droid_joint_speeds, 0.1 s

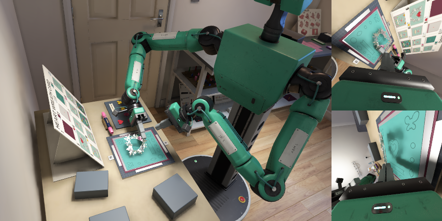R joints 41 66 -72 110 -50 25 13, 514 -197 906, 29 85 -44, -14 -41 -90, 1. L joints 43 11 -62 118 28 -80 107, 494 -133 1005, 45 -57 -69, 27 -65 71, 0. Torso joints 692. Base. Camera 1045 343 1666, -61 -50 -62, -71 69 14

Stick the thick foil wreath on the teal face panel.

[-0.06, -0.03, 0.02, -0.04, 0.03, 0.00, -0.08, 1.00, 0.50, -0.31, -0.10, -0.77, 0.78, -0.64, -0.60, 1.00, 0.027, 0.000, 0.000, 0.00]
